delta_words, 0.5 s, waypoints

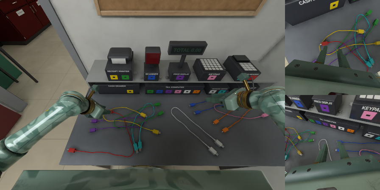R 336 433 309, -36 73 58, 85 0 52, 33. L -195 515 287, 28 88 37, 80 0 -61, 34. Base. Head 0 53. Camera 628, 0 80 60, 100 0 0

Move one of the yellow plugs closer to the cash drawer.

R right 0 L right 74 down 8 near 4 tipnear 2 cw 40 tipleft 3 B500500500
